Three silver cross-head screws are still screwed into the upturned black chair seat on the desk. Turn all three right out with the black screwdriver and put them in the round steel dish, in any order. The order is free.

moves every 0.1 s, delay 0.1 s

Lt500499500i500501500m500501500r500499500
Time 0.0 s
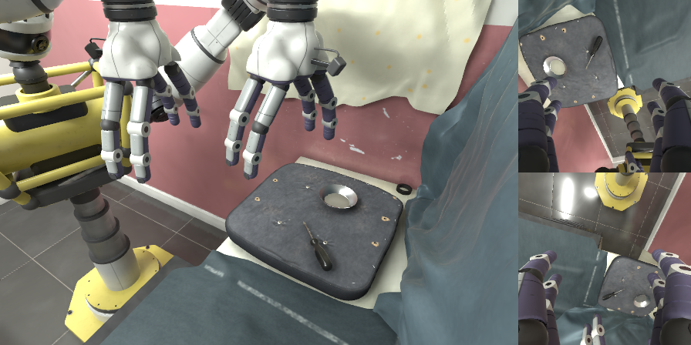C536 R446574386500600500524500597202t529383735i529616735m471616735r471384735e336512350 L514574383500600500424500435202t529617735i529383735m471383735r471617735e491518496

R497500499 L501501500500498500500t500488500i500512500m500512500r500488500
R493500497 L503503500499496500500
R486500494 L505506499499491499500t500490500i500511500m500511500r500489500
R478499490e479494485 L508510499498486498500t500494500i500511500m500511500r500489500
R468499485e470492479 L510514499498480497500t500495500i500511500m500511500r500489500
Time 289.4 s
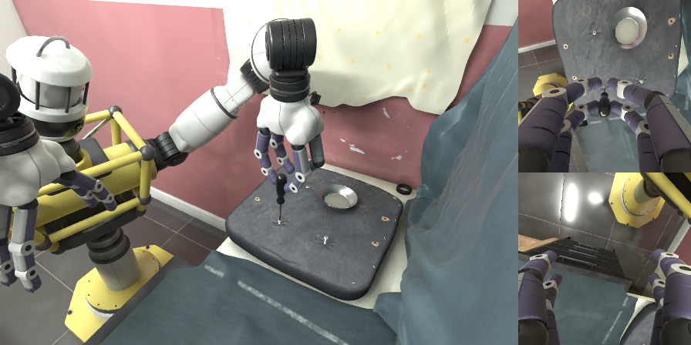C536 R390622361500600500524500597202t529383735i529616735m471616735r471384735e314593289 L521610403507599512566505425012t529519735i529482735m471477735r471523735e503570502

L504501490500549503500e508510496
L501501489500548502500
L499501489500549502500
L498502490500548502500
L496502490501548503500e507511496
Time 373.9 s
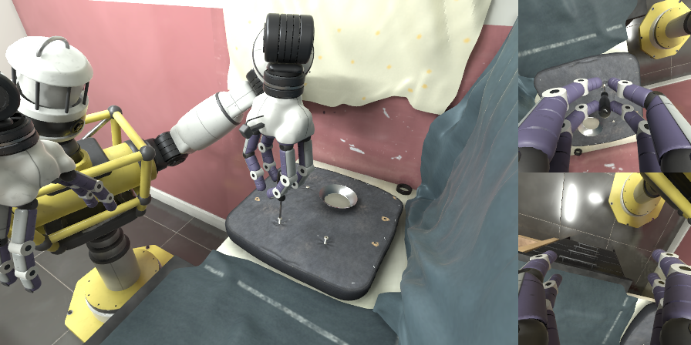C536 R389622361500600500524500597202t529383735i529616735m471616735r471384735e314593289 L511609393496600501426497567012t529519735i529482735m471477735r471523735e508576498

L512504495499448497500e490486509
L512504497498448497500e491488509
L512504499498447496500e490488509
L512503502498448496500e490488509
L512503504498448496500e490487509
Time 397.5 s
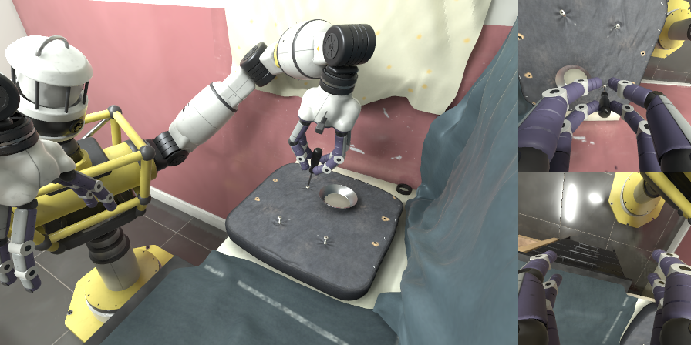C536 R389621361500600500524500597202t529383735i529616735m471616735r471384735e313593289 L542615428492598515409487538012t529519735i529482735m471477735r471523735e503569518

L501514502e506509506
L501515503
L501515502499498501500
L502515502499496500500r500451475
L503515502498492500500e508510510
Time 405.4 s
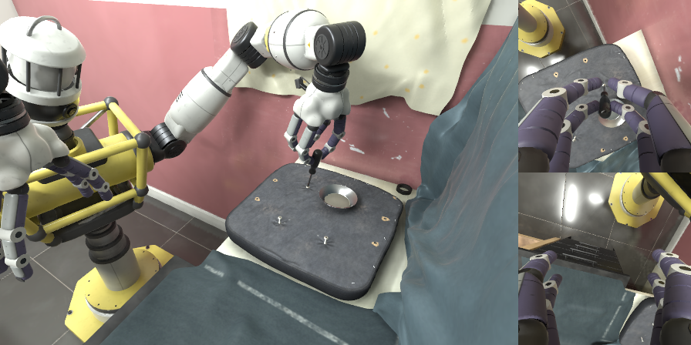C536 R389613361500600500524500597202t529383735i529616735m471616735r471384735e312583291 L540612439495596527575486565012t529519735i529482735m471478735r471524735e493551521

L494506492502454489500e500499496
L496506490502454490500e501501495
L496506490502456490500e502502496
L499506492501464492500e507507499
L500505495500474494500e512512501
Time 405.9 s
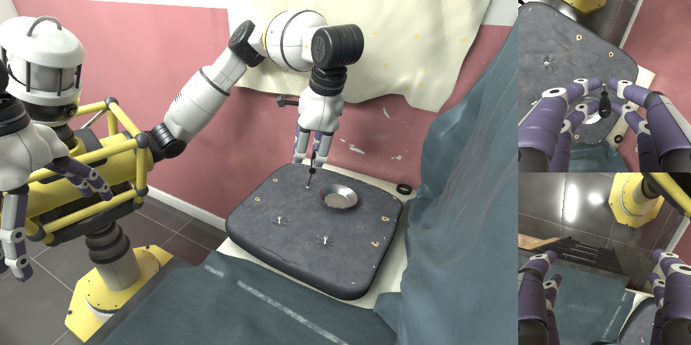C536 R389613361500600500524500597202t529383735i529616735m471616735r471384735e312583291 L537613434494597525501475597012t529519735i529482735m471478735r471524735e493551518

L501505498500486498500e510511502
hold
L500504500500500501500
hold
hold
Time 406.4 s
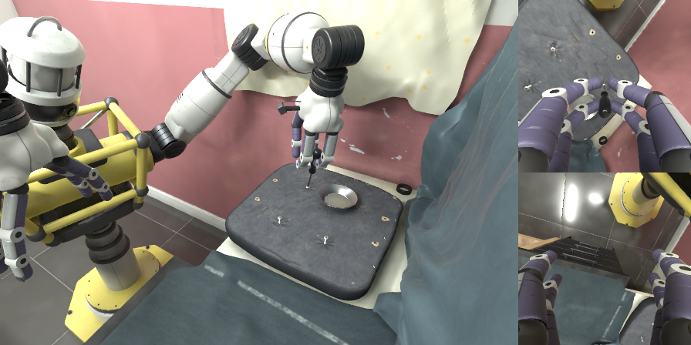C536 R389613361500600500524500597202t529383735i529616735m471616735r471384735e312584291 L537614433494597524489475596012t529519735i529482735m471478735r471524735e495553518

hold
L501501503499511503500e514515505
L501499506499523507500
L503498509499534509500e508509505
L502498509499541511500e499499503
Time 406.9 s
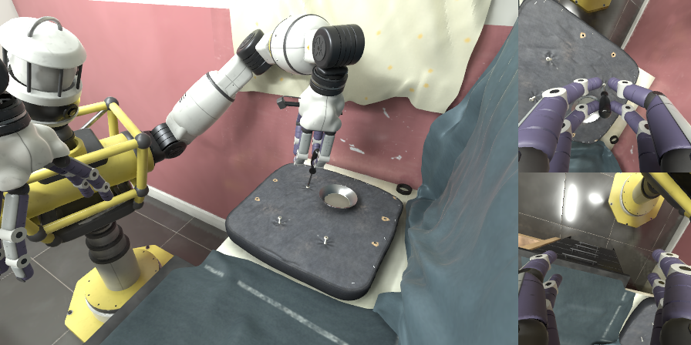C536 R390613361500600500524500597202t529383735i529616735m471616735r471384735e311584291 L537613435493597525512476596012t529519735i529482735m471478735r471524735e499558520

L504498510499544511500e496495503
L507499508499542510500e496495501
L507499507499541510500e496496500
L508499506499542510500m500547476e497497500
L509499505499542510500e498498500
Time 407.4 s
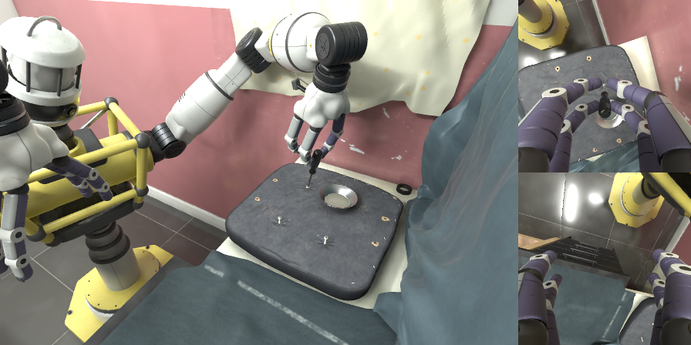C536 R389613361500600500524500597202t529383735i529616735m471616735r471384735e312583291 L540612439494596527582490556012t529519735i529482735m471478735r471524735e498557522

L510500503499543510500e499499499
L511501501498543510500e500500498
L511501499498543510500e501501498
L510501498498544510500e503503498
L510502496498544510500e504504497
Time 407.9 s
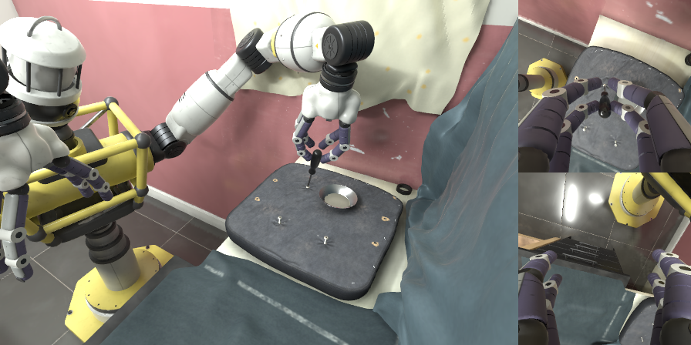C536 R390613361500600500524500597202t529383735i529616735m471616735r471384735e312584291 L546612440496596528597510478012t529519735i529482735m471478735r471524735e498557521

L510502494498546510500e505505496
L508503493498545510500e505505496
L507503492498546511500e506506496
L506504490498547511500e506507495
L504503490498546511500m500547475e506507495
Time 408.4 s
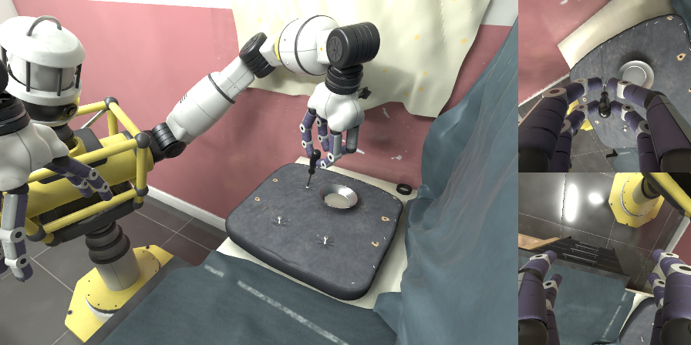C536 R390613361500600500524500597202t529383735i529616735m471616735r471384735e311583291 L551613437499597526541524412012t529519735i529482735m471478735r471524735e501560518

L500503489498547511500e506507496
L499503489498547511500e505506496
L497503489498547511500m500548475e504505496
L495503490498547512500e504505497
L493502491498547512500e504504497
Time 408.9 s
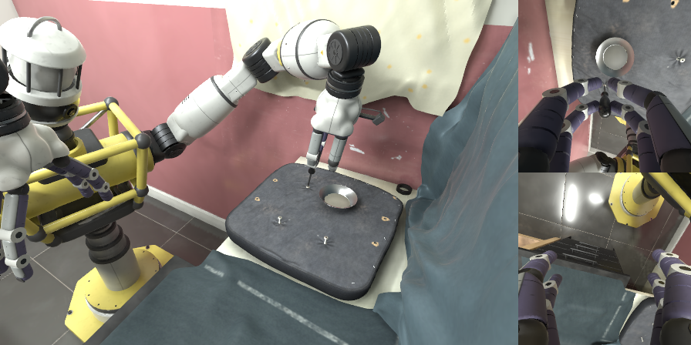C536 R390613361500600500524500597202t529383735i529616735m471616735r471384735e312584291 L550615430499597523443518420012t529519735i529482735m471478735r471524735e505564515

L491502493498547512500e503503499
L490502494498547512500e501501499
L490501496499547512500e500500499
L489501497499548512500e499499500
L488500500498547512500e498497502
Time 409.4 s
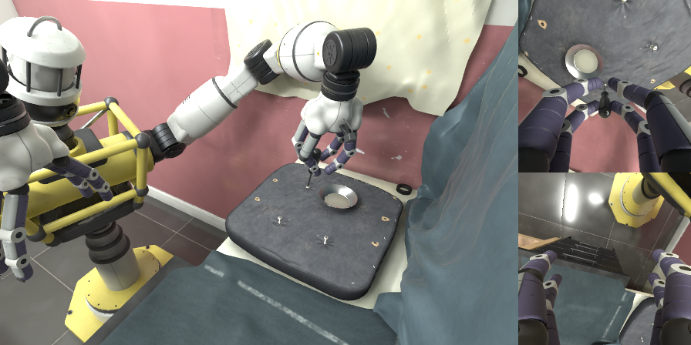C536 R390613361500600500524500597202t529383735i529616735m471616735r471384735e312583291 L545615427497598521400498497012t529519735i529482735m471478735r471524735e505565515

L489499502498546512500m500548474e497496504
L490499504499545512500e497497504
L492500504499538510500e497496503
L495501504499523506500e497496503
L500503501500499500500e499499501
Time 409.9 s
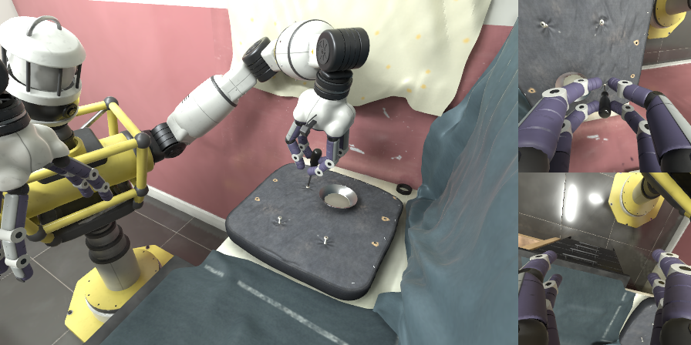C536 R390613361500600500524500597202t529383735i529616735m471616735r471384735e312583291 L540615428494597522423482562012t529519735i529482735m471478735r471524735e504563517

L505505498501477494500
L509506496502461491500
L512505497502451488500e491489494
L514505499502447487500e488486496
L513504501501447486500e488486498
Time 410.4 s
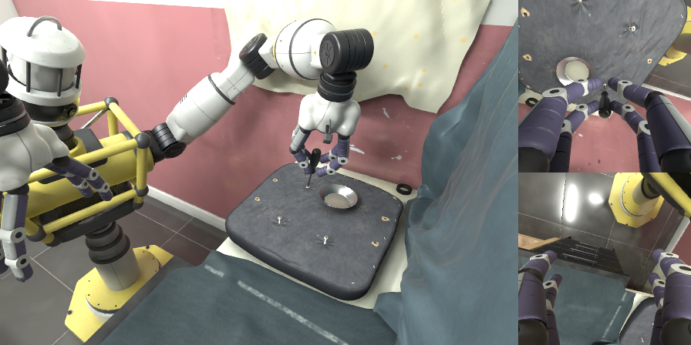C536 R389613361500600500524500597202t529383735i529616735m471616735r471384735e312583291 L544615427496597522400496498012t529519735i529482735m471478735r471524735e500558513

R500500500 L514503504501448486500e488487501
L513502507501447486500e487487501
L511502509501449486500e489489503
L509502510501451486500e495495506
L507501511501452487500e500500508
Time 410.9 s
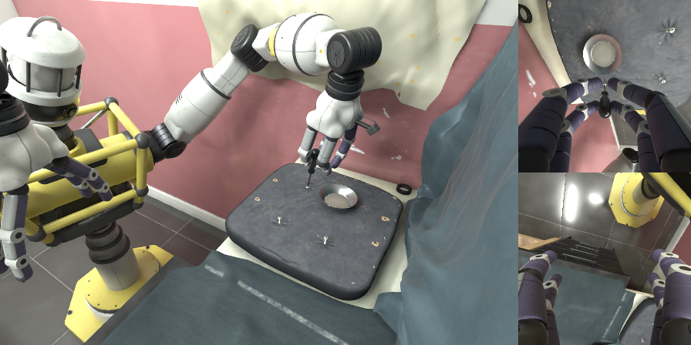C536 R389613361500600500524500597202t529383735i529616735m471616735r471384735e312584291 L549615430498597523438517424012t529519735i529482735m471478735r471524735e495553512

L505501512502452487500e502502509
L503501512502452487500e502501509
L501501512502453487500e501501509
L499501512502455488500e500501508
L497501511502455489500e500501507
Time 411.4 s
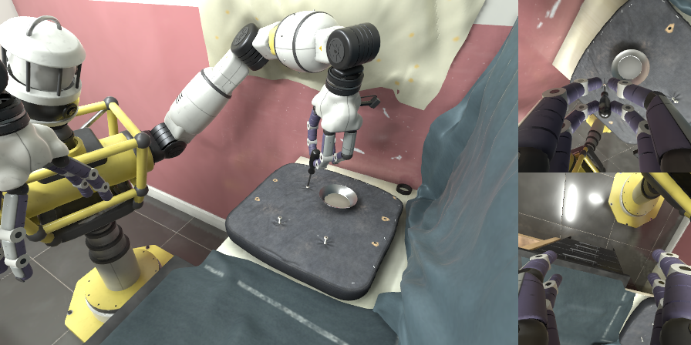C536 R389613361500600500524500597202t529383735i529616735m471616735r471384735e311584291 L551613436500597525532524408012t529519735i529482735m471478735r471524735e495553516

L495501510502455489500e500500507
L493501509503454488500e500500507
L492502507503454488500e500500506
L491502506502455489500e500501505
L491502505502455490500e500501504
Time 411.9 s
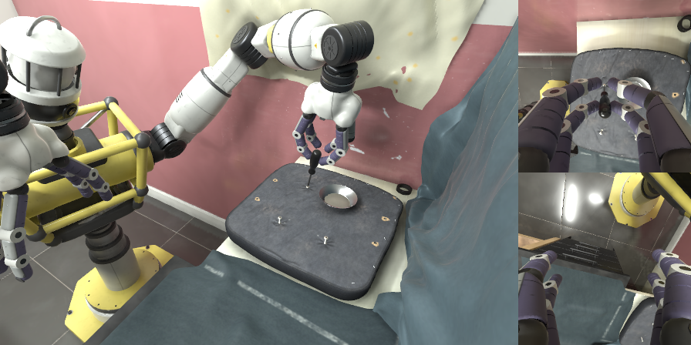C536 R389613361500600500524500597202t529383735i529616735m471616735r471384735e311584291 L547612440498596527593511466012t529519735i529482735m471478735r471524735e494552520

L490503503502455490500e500500503
L490503500503456490500e500500501
L490504499503457490500e500500499
L491504497503456489500e499499499
L491505495502455489500e500500498
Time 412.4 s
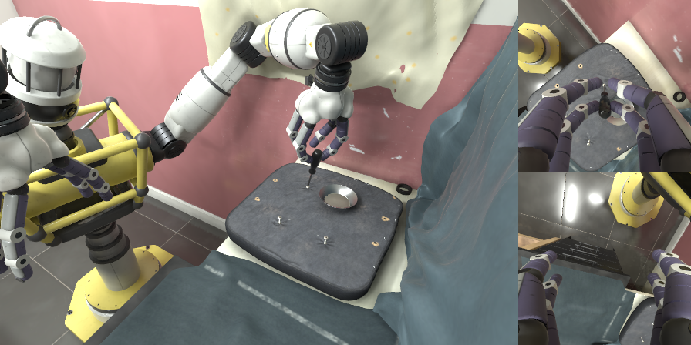C536 R389613361500600500524500597202t529383735i529616735m471616735r471384735e311584291 L541612440496596527592493538012t529519735i529482735m471478735r471524735e493552521

L492505493502455490500e500500497
L494505493502455490500e501500496
L495506492502455490500e501500496
L496506491501456490500e504503496
L499506492501462492500e512512498
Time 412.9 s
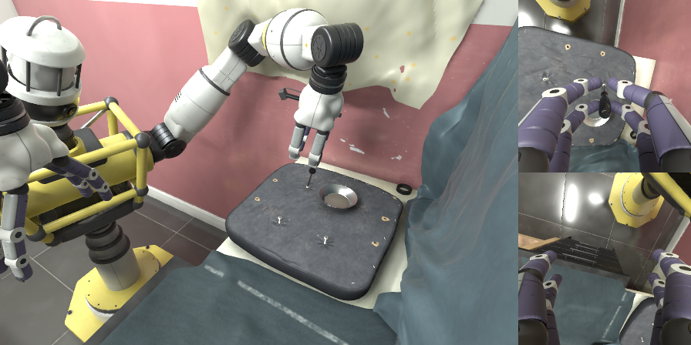C536 R389613361500600500524500597202t529383735i529616735m471616735r471384735e311583291 L537613436494597525531478592012t529519735i529482735m471478735r471524735e492551520

L501505494501473494500e517517500
L501504498501485497500e512512501
L500504500500495500500
hold
hold
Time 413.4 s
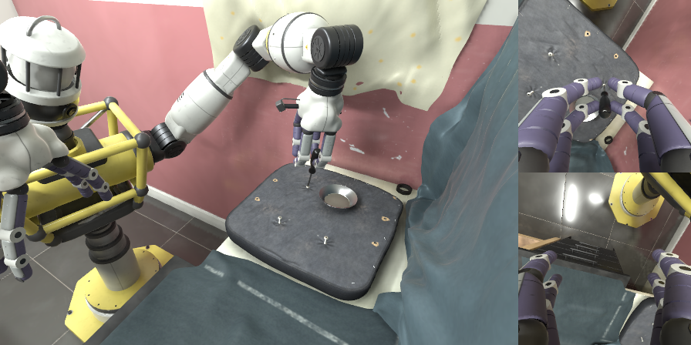C536 R389613361500600500524500597202t529383735i529616735m471616735r471384735e311583291 L537613434494597524498476597012t529519735i529482735m471478735r471524735e496555520

hold
hold
hold
hold
hold
hold
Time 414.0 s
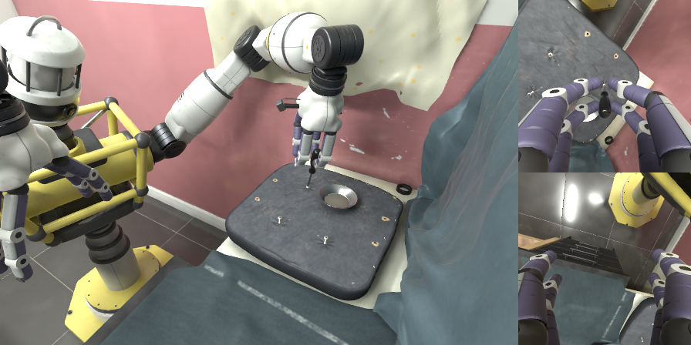C536 R389613361500600500524500597202t529383735i529616735m471616735r471384735e311584291 L537613434494597524498476597012t529519735i529482735m471478735r471524735e496555519

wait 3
L501504499501499500500e503504498
L500504498502499500500e506506496
L500505497503499500500e507507493
L500505497503499500500e506506492
L500505497503499500500
L500505497502499500500
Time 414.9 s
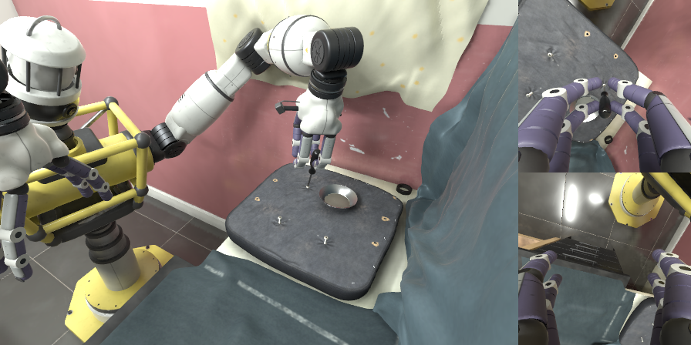C536 R389613361500600500524500597202t529383735i529616735m471616735r471384735e311583291 L537614432494596528498472596012t529519735i529482735m471478735r471524735e498557516

hold
hold
hold
hold
hold
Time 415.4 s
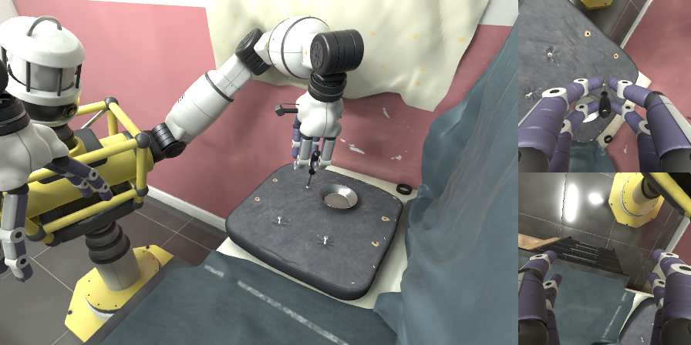C536 R389613361500600500524500597202t529383735i529616735m471616735r471384735e311583291 L536614432495596529498471596012t529519735i529482735m471478735r471524735e498557515

L501501503500510504500e497497500
L501498505500522507500e494494500
L502497507499532510500e494494501
L504497509499539512500e494494503
L505497509499541512500e495495503
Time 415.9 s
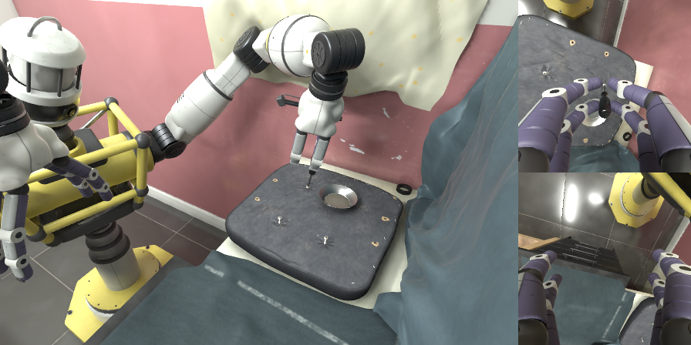C536 R389613361500600500524500597202t529383735i529616735m471616735r471384735e312584291 L537613435494595531544475586012t529519735i529482735m471478735r471524735e496554515

L506498508499541512500e496495501
L508498507499541512500e496496500
L509498505499542512500e498497499
L510499504499543512500e499499499
L510499502499543512500e500499498
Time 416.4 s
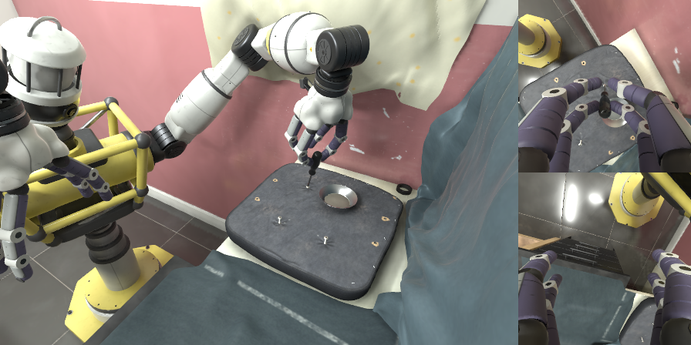C536 R389613361500600500524500597202t529383735i529616735m471616735r471384735e311584291 L542612438496595532596495527012t529519735i529482735m471478735r471524735e495553516

L510500500499543512500e501501498
L511501499499543512500e502502498
L510502497499544512500e504504497
L510502495499544513500e505505496
L509502494499545513500e505505496
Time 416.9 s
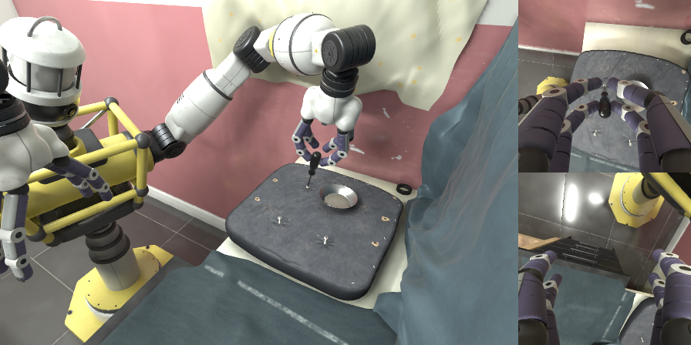C536 R389613361500600500524500597202t529383735i529616735m471616735r471384735e311584291 L547612438499595532587517454012t529519735i529482735m471478735r471524735e496555515

L508503492499544513500e506506496
L506503491499544513500e506507496
L504504490499545513500e506507496
L502504489498547514500e506507496
L501504489498547514500e506506496
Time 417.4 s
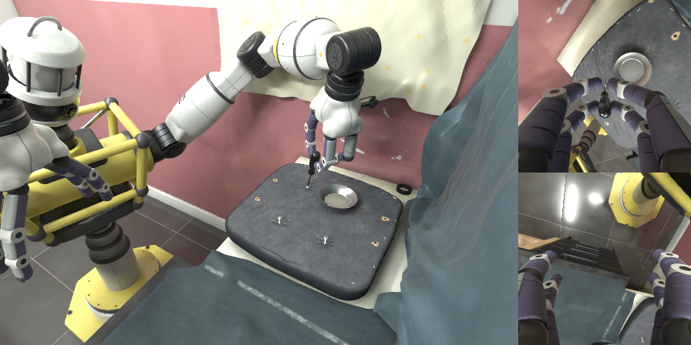C536 R389613361500600500524500597202t529383735i529616735m471616735r471384735e311584291 L551614432501595530507530405012t529519735i529482735m471478735r471524735e500559511

L499503489499547514500e505505496
L496503490499546514500e504505496
L493503490499546514500e503504497
L492503492499546514500e503504498
L491502494499546514500e502502499
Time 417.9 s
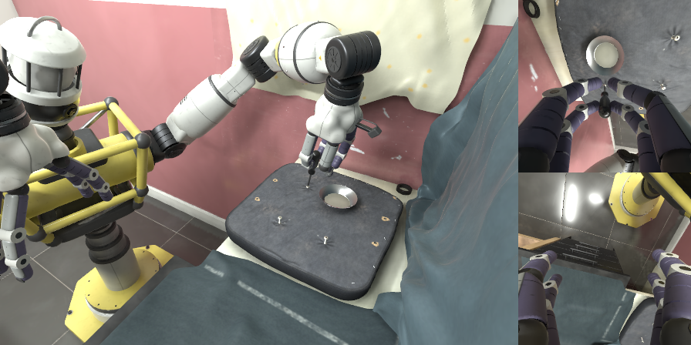C536 R390613361500600500524500597202t529383735i529616735m471616735r471384735e311584291 L549615427501596527430520432012t529519735i529482735m471478735r471524735e502561510

L490502495499546515500e501501500
L489501496499547515500e499499500
L489500499499547515500e498498501
L489500501499546514500e497497503
L489499503499547515500e496495504
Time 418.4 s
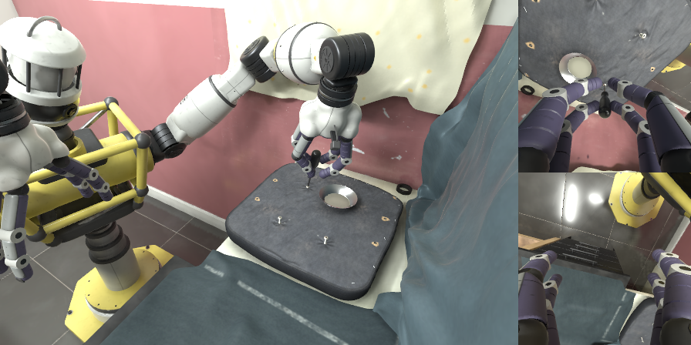C536 R390613361500600500524500597202t529383735i529616735m471616735r471384735e311584291 L542616425497596526403491522012t529519735i529482735m471478735r471524735e502561510

L490498504499544514500e496495504
L492499505499537512500e496495504
L495501504500522507500e496496503
L500503501501500500500e501501500
L505505498501478493500e501502498
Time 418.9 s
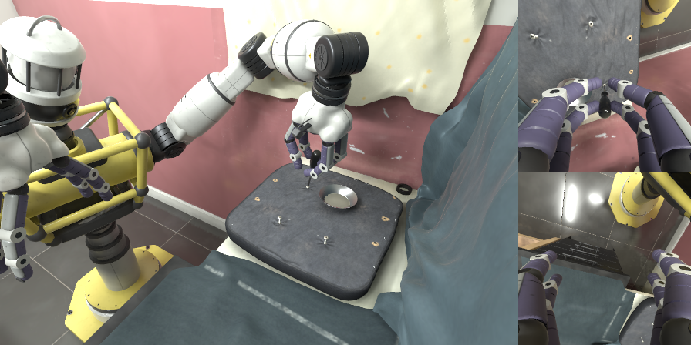C536 R389613361500600500524500597202t529383735i529616735m471616735r471384735e311584291 L538615427495596527430478568012t529519735i529482735m471478735r471524735e501559512

L509505496501460488500e495495495
L511505496501450485500e490489494
L513505498501447484500e488487495
L514504501501448484500e488487496
L514503503500449484500e488487498
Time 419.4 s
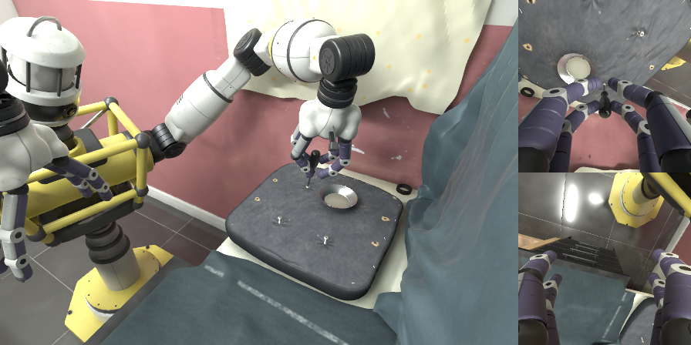C536 R389613361500600500524500597202t529383735i529616735m471616735r471384735e312584291 L544616425497596527401501486012t529519735i529482735m471478735r471524735e496554507

L512502505500452484500e491491501
L511501507500453484500e497497505
L510501509501452484500e500500506
L508501510501453485500e502501507
L506500511501454485500e502502508
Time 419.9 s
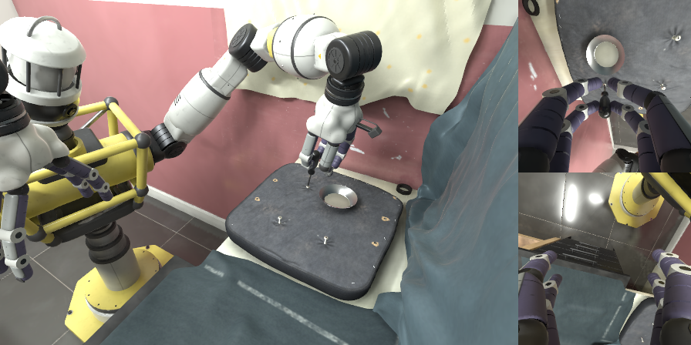C536 R389613361500600500524500597202t529383735i529616735m471616735r471384735e311584291 L550615429500596528453525416012t529519735i529482735m471478735r471524735e494552508

L504500512501453485500e502501508
L501500512501453485500e501501509
L500500512502454485500e501501508
L498500511502455485500e501501508
L496500510502456486500e500500507
